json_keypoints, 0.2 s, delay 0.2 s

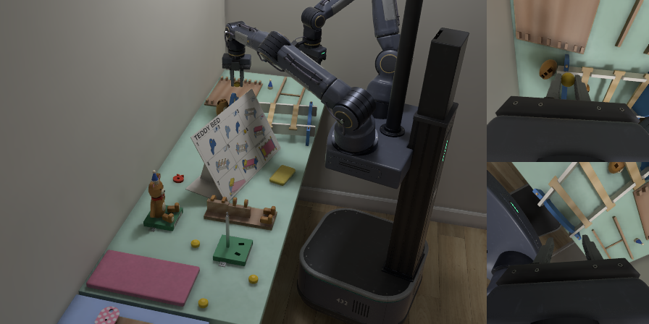R 327 -46 232, 0 0 -100, 96 -28 0, 56. L 623 -9 139, -1 0 -100, -93 -38 1, 25. Base. Camera -421 1804 1191, 40 -72 -57, -87 -49 0
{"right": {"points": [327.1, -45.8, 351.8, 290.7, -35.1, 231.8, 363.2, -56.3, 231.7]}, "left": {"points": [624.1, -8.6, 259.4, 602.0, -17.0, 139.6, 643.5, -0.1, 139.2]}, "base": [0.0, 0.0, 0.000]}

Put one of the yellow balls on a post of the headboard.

{"right": {"points": [327.1, -45.6, 351.8, 290.7, -35.0, 231.8, 363.2, -56.2, 231.7]}, "left": {"points": [628.5, -13.3, 239.9, 618.9, -17.1, 120.0, 637.5, -9.8, 119.9]}, "base": [0.2, -0.1, 0.000]}
